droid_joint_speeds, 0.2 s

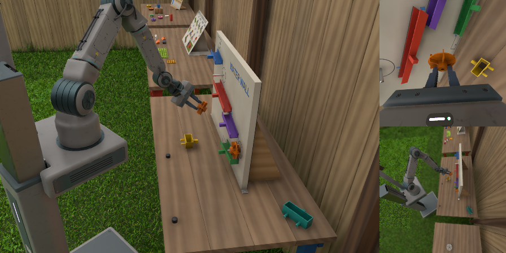R joints -24 45 -22 120 29 -24 -99, 633 -24 233, 66 -30 -69, -72 1 -70, 23. Torso joints 606. Base. Camera -401 -986 967, 61 60 -52, 71 -71 2

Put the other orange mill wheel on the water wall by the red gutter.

[-0.85, 0.12, -0.85, -0.17, 0.19, 0.49, -0.91, 1.00, 0.000, 0.000, 0.000, 0.00]
